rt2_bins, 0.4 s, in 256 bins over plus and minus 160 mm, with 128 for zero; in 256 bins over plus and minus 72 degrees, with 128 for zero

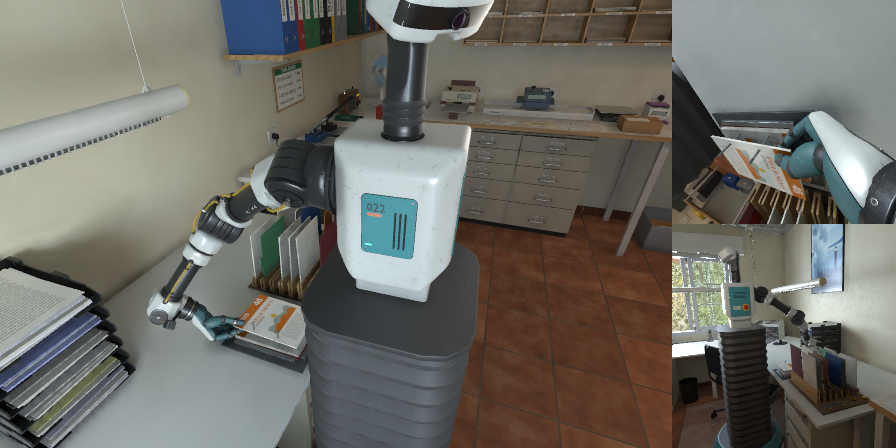R -77 -452 60, -53 84 -8, 18 2 -98, 0, tips 15 40 124, 19 54 125, 3 51 125, -13 49 121, -27 54 109. Base. Camera 558 110 864, -80 -31 -51, -34 94 -4

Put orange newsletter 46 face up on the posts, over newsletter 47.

0 128 129 127 127 127 128 255 128 128 128 128 128 128 128 128 128 128 128 128 128 128 128 128 128 128
